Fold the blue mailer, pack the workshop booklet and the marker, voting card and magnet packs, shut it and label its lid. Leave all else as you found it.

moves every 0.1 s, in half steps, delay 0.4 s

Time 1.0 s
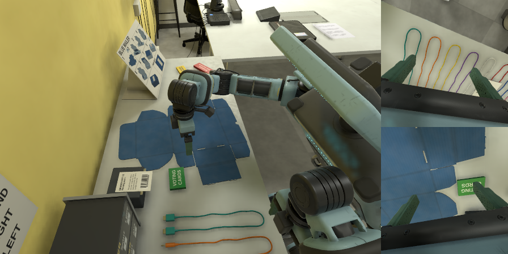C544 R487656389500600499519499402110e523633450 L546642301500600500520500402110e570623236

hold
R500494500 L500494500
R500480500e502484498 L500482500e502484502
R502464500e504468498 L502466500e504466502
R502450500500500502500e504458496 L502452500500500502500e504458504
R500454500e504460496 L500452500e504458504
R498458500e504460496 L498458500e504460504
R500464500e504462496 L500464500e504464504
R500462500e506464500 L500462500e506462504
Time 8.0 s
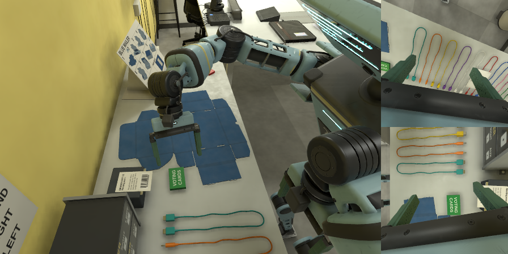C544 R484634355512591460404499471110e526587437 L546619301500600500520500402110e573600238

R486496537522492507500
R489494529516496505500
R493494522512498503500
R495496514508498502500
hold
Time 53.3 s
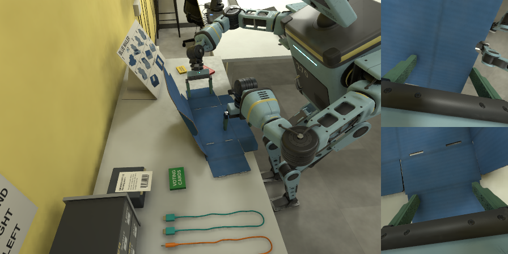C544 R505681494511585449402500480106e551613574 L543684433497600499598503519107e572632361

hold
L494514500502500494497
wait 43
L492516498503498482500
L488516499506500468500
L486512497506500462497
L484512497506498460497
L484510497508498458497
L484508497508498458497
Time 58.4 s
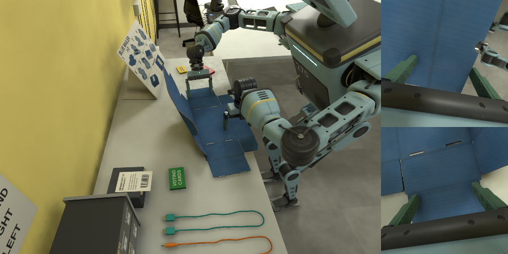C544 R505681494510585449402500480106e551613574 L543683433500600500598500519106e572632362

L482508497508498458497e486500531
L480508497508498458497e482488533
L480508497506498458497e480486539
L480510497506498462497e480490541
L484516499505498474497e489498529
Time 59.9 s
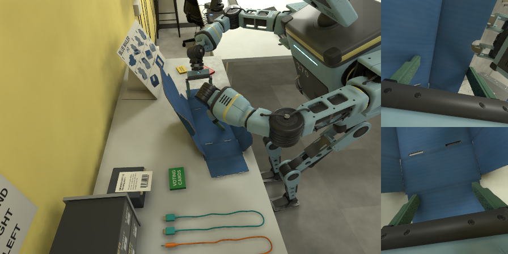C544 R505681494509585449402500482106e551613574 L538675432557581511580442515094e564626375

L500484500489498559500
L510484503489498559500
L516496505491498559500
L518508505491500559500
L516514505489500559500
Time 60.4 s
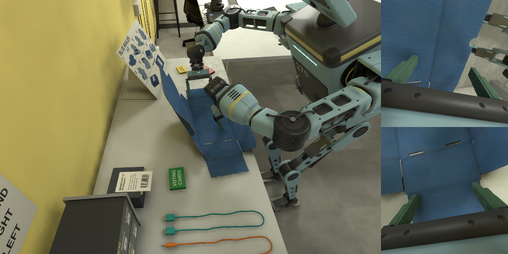C544 R505681494509585449402500482106e551613575 L539674432537593507591463518104e566624369

L512518503489500559500
L504516504489500557500
L490504501491500553500
L474488499492500546500
L468468496496498530500
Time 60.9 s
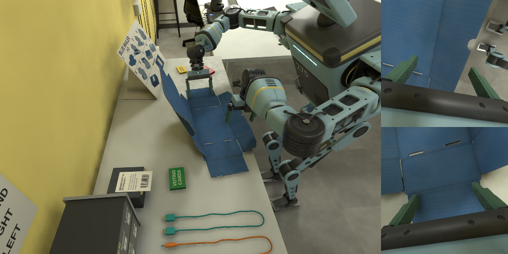C544 R505681494509585449402500482106e551613575 L544674433481598496596519519104e569618360

L468456496497500514500e496468498
L460452492e500460492
L449456491e502464492
L437466489
L431478487
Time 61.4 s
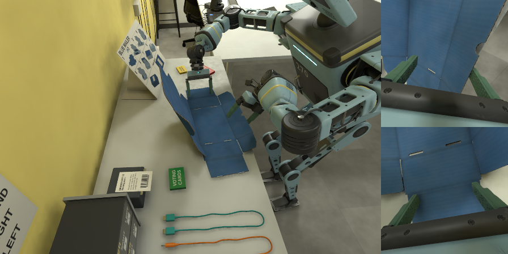C544 R505681494509585449402500482106e551613575 L541670432445583490581556516104e568618362

L429492488
L431506489
L435516489
L445524491
L456526494
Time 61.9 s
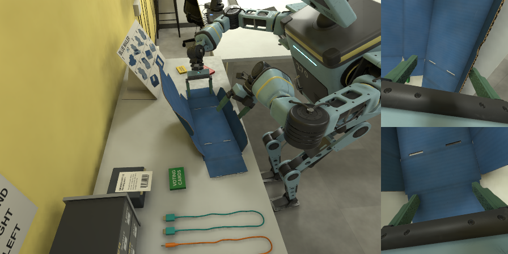C544 R505681494509585449402500483106e551613575 L528660430444582490581557516104e569610360

L466528496
L474526497
L480524497
hold
L494512500
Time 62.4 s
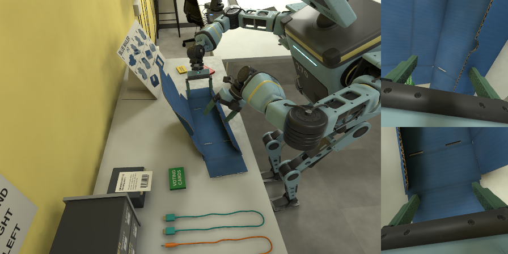C544 R505681494509585449402500483106e551613575 L516664427444582489581557516104e568611360

L508496502
L524482505
L536478506500500496500e502478496
L542482508501500488500
L547490510503500480500
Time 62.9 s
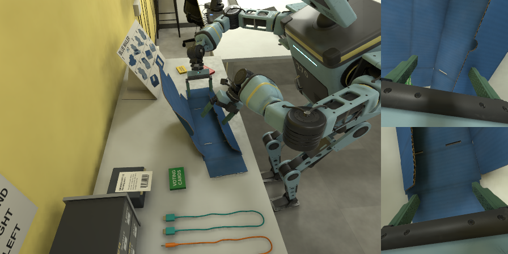C544 R505681494509585449402500483106e551613575 L514665427444582489581557516104e568613360

L548496508507500474460
L546496492518498469460
L543492478530498466460
L543490470536498466500
L543490470536498466500
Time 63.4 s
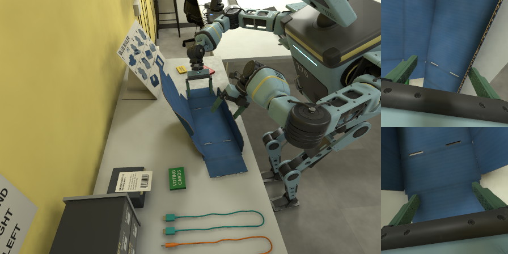C544 R505681494509585449402500483106e552613575 L526660429453588491586548517104e569609359

L543490470534498466500
L543492470535498470460
L545498470533494488460
L547508470532490504460
L549516470533490510469
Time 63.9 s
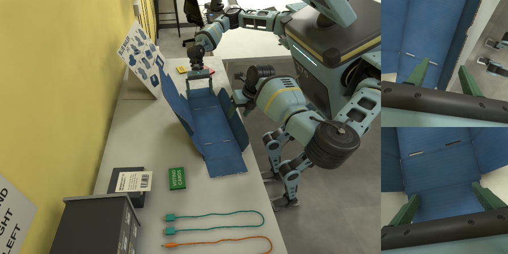C544 R505681494509585449402500483106e552613575 L540657423480596518595514528060e580612345

L543522470533490510500
L529534475533490512500
L515550479533490512500
L499558486533490510500
L489562489533488510500
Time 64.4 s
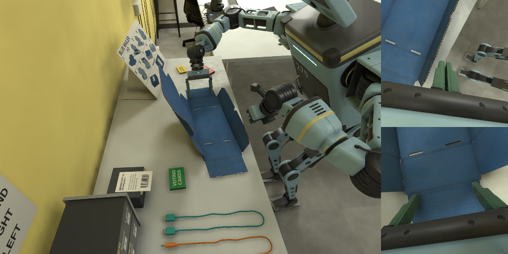C544 R505681494509585449402500483106e552613575 L553658415481587546593502536000e604618328

L486562493533488512500
L486556493529490513500e526512499
L488534495516494507500
hold
hold
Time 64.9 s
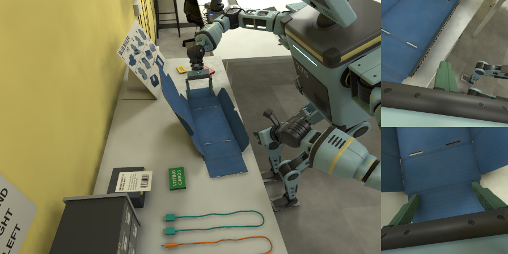C544 R505681494509585449402500483106e552613575 L556672409466566567589501545000e628622320

L494504498
L483510489500502500500
L471516479502504500500
L453506478
L439490481500502498500
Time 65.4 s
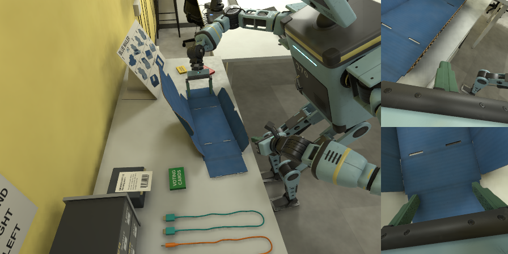C544 R505681494509585449402500483106e552613575 L555678408460557572588501548000e631624320

L433482487500506498500
L434482493500512500500
L436482505498520500500
L441484517498526500500
L450488533500528500500
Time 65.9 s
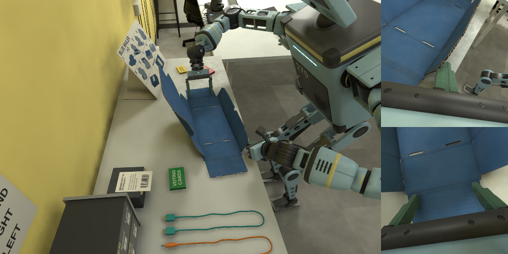C544 R505681494509585449402500483106e552613575 L545678403462557573589500546000e628626321

L460492544500526500500
L473498551500526500500
L483502553500526500500e446510533
L495506550500518500500e459506526
L506510546500510500500e477506517
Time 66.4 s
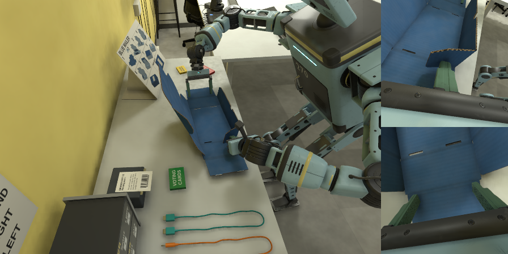C544 R505681494509585449402500483106e552613575 L531673408479557579597500526000e611631327

L516514541500506500500
L520512535
L519514527
L517512519
L508508510
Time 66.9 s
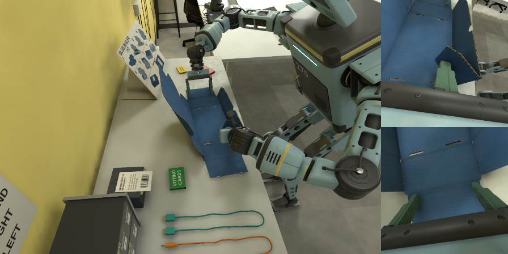C544 R505681494509585449402500483106e552613575 L530673421493557582600500508000e599634334

L496504498
L475496477
L456488456500498498500
L463488436500486498500
L482494425500474498500
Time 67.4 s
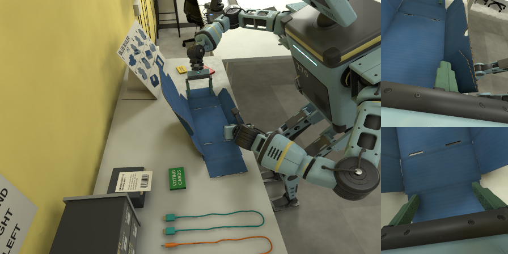C544 R505681494509585449402500483106e552613575 L535675426493557582600501508000e599635335

L512504427500466500500
L525510431500464500500
L496502428
L454488420500498500500e498488496
L424490424500508500500
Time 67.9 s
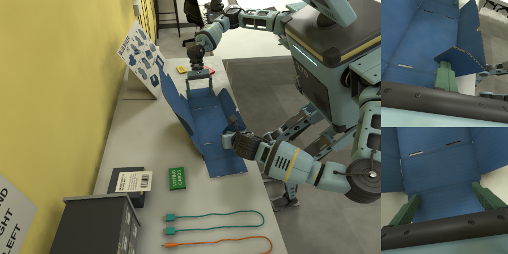C544 R505681494509585449402500483106e552613575 L530673411483557580598500521000e604633331

L413498436500510498500
L405510451500508498500
L400518461500508500500
L411520472500506500500
L423516480498504500500
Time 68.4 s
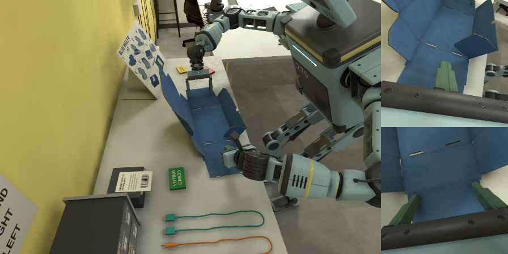C544 R505681494509585449402500483106e552613575 L523671390475557578595500530000e612630326

L431518481498504500500
L443518489498504500500
L460516502500504498500
L472514509
L474514509498502500500
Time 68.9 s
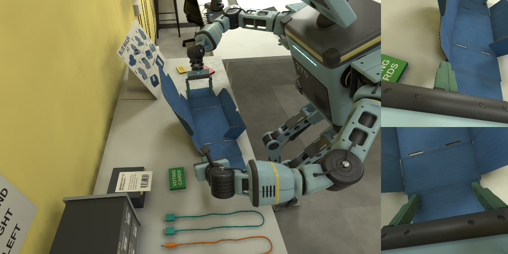C544 R505681494509585449402500483106e552613575 L501674381480557580597500524000e590633340

L472516509498502500500
L470516509
L473516513500502498500e446480591
L476516543500504498500e450484589
L476514581500508500500e479500555
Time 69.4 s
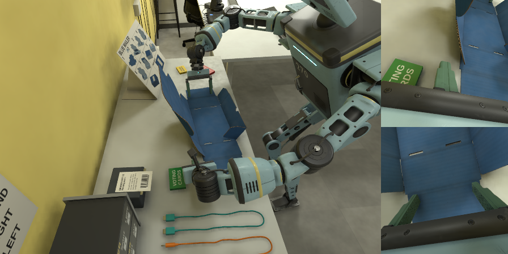C544 R505681494509585449402500483106e552613575 L493677381482557580598500521000e577633353

L487512565e509518490
L505504528
L520498501
L524496499
L522496501
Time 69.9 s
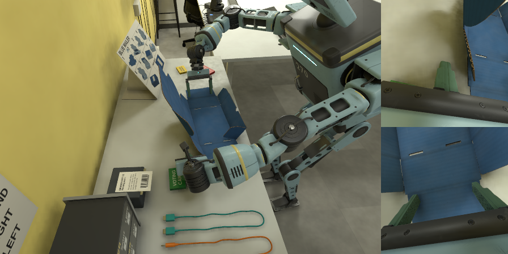C544 R505681494509585448402500483106e552613575 L488679393486557581599501517000e566630372

L524496503
L532490504500494500500
L540482508500490500500
L543480518500482498500
L538480532500472498500
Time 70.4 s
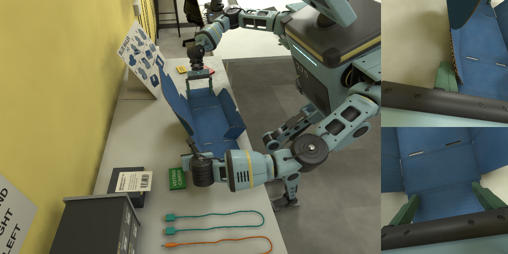C544 R505681494509585449402500483106e552613575 L494679395486557581599500517000e576635356

L528486531500476498500
L513494517
hold
hold
L494504502500500500500
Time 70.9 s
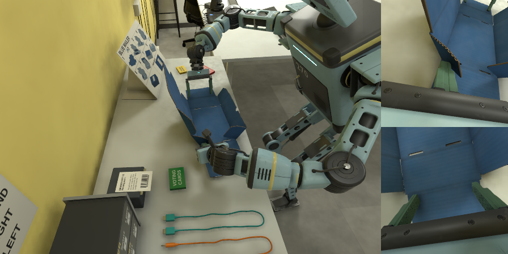C544 R505681494509585449402500483106e552613575 L505673399472557577594501534000e592635339

hold
hold
L501498524500486498500
L506496546500472498500
L501498556500466500500
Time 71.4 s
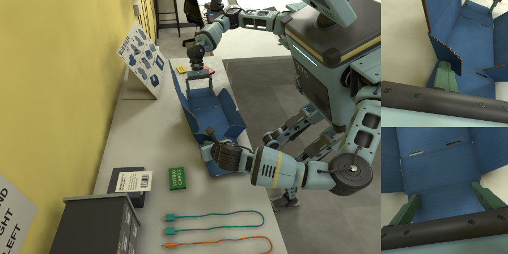C544 R505681494509585449402500483106e552613575 L506673400470557576593501536000e595634337

L491502555500468500500
L480504549502478500500
L472508543502486498500
L466514534500492498500
L461516526
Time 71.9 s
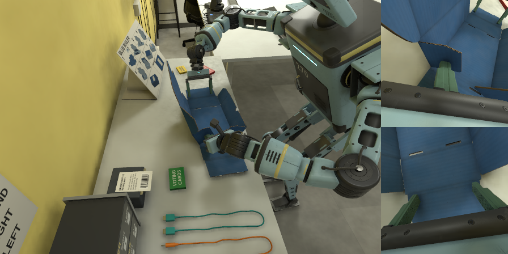C544 R505681494509585449402500483106e551613575 L506672409456558569585501553000e597632335

L465518516
L470518509
L480512505
L494504500
L521492487
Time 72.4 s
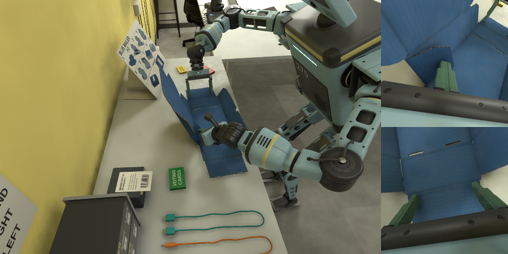C544 R505681494509585449402500483106e552613575 L499674419450557565579500561000e590631339

L543484470500502500500
L541486448500514500500
L529494434500528498500e541518478
L506504428500540498500
L486514427500548500500
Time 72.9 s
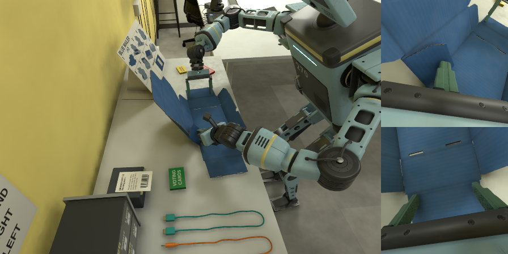C544 R505681494509585449402500483106e552613575 L501674417450557565579501561000e590632340

L487508447492552498500
L504500470482552495540
L515492483474552495540
L517496483470552498540
L515496483470552500540
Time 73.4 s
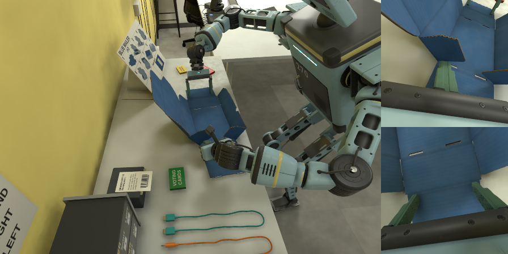C544 R505681494509585449402500483106e552613575 L505674399473558577594500533000e595635337

L517494483470550502540
L517494483470552506540
L517496483470552509540
L517496483473550511530
L519498483475550513500
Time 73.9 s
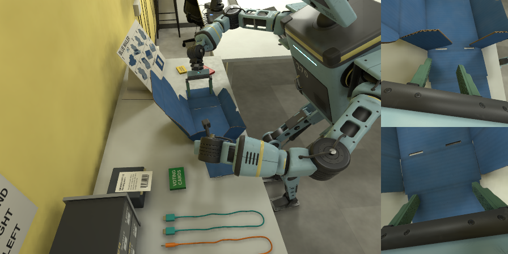C544 R505681494509585449402500483106e552613575 L511671394509576565599501485058e582628346

L519504485477550515500
L519510487477550517500
L518516491479550521500
L514522497483550521500e511490485
L508528502485550523500
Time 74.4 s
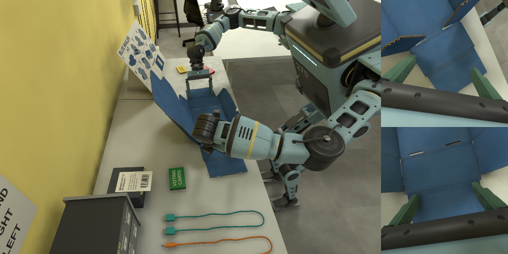C544 R505681494509585449402500483106e552613575 L517669390524591534581501441110e577621349

L504530504487550525500
L504532506489550527500
L504532506491550526500
L500532504495534516500
L496532504498512506500
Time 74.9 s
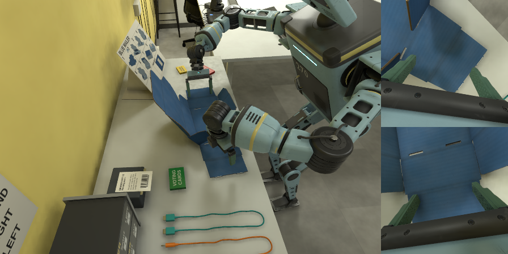C544 R505681494509585449402500483106e552613575 L522674388514599508545501411110e580618346

L496534502
L496534500
L494532500
L496540500
L496544500502500498500
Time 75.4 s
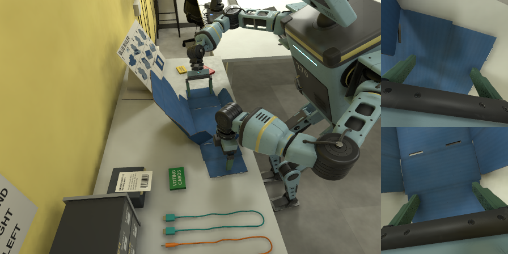C544 R505681494509585449402500483106e552613575 L523682389500600500516500401110e583621342

hold
hold
R502526504
R508500506504502500460
R533478520496508500460
R558458535484512501460e568482579
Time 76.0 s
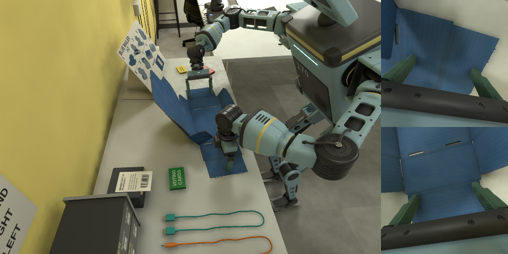C544 R505681494509585448402500483106e551613574 L523683389499600499517499401110e583622343

R572458538478516501460e587486588
R578470532476516499460e594494581
R585492522476516497460
R586512508478516499460
R573528480478516499467
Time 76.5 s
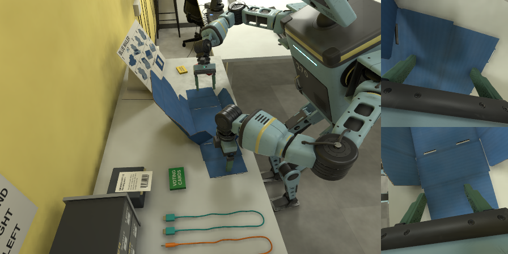C544 R515675500505582443401499489069e559611584 L523683389500600499517499401110e584622342

R552532451476516497500
R534528426476516497500
R518518415478516499500 L496544500
R477504441486508499500
R439494473
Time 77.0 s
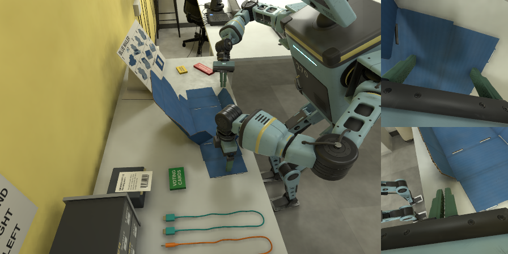C544 R537676501494567426400498506000e581612600 L523683389500600499517499401110e584622342

R423484490500496500500
R429478488502490500500
R437480475502480500500
R446484461500474500500e446506455
R461488450500472500500e443510447
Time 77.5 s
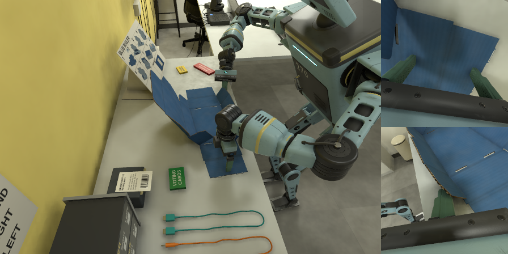C544 R533677487489557419401500514000e573617595 L523683389500600499517499401110e583622342

R473492445500472500500e447512445
R489500444500474498500
R499504446500476500500
R512508451500480500500
R520512457500488500500
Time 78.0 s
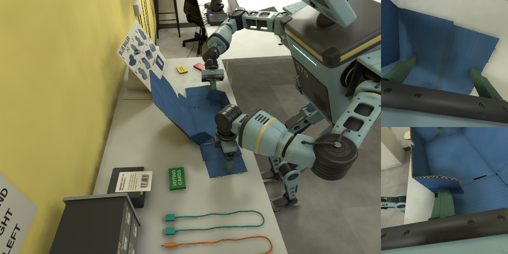C544 R521672478506558418400500492000e561619585 L523683389500600499517499402110e583622343

R526514465
R529514473
R527514483500500498500
R521512489
R512508493
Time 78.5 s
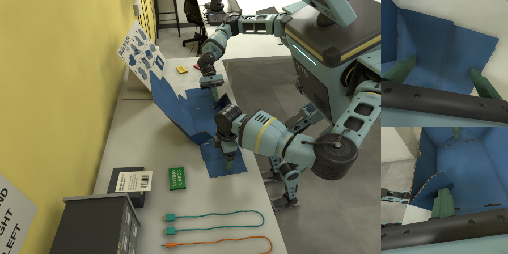C544 R525673465520557421403499475000e552622573 L523683389500600499517499402110e583622343

R496504500
R467496514
R443488529500502500500
R442488551500514500500e517482529
R457494568502526498500e537480552
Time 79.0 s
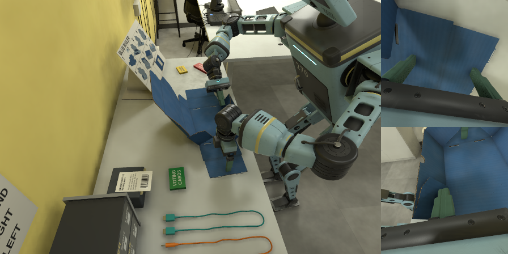C544 R531675462521557421403500475000e551623573 L523683389500600499517499402110e583622343

R486504575502534498500e555482567
R502510574500536500500e564480569
R477502565e544490544
R439492555500502500500
R416490544500494498500
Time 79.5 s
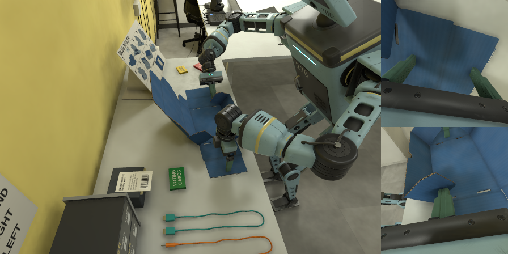C544 R521672475510558419401500488000e556620579 L523683389500600499517499402110e583622343

R410496537500492498500
R405506521500492500500
R408512507502494500500
R442512497502496500500
R476508497
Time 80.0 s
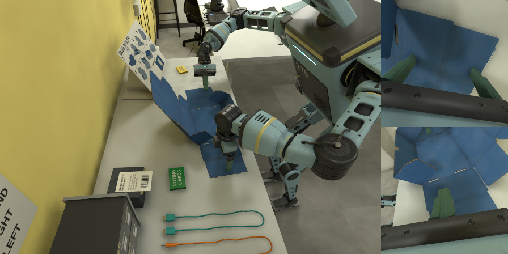C544 R510670491502557418400500498000e564619587 L523683389500600499517499402110e583622343

hold
hold
hold
hold
R492504496
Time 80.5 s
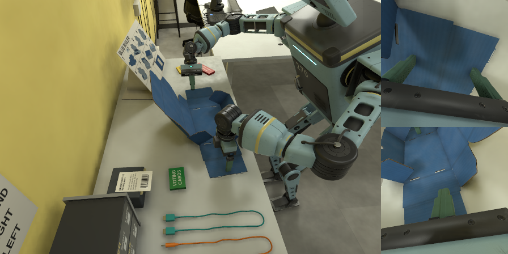C544 R495671493505557418400500493000e555622578 L523683389500600499517499402110e583622343

R490506497
R490508497
R492508498500500498500
R494504498
hold
hold
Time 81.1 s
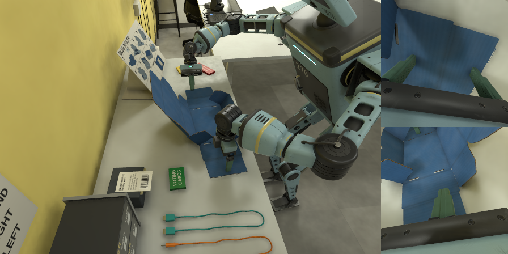C544 R495672493505557418400499494000e555622578 L523683389500600499517499402110e583622343

R470508498500498500500
R434514497500496500500e461506446
R418518496502494498500
R424516498502494500500
R434516499500496500500
R442518493500496500500
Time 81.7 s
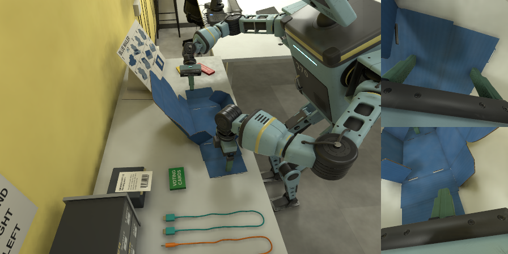C544 R493672493505557418400500493000e554623576 L523683389500600499517499402110e583622343

R456524470502496500500
R471528447502494500500
R484526429502494498500
R496520416500494498500
R509512443500496500500
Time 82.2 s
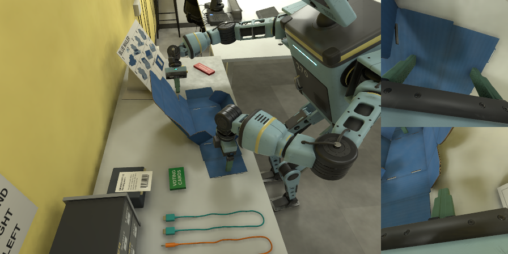C544 R475675492510557418401500488000e542626553 L523683389500600499517499402110e583622343

R521506483
R529502511
R530500508
R530498506
R538490506500506500500
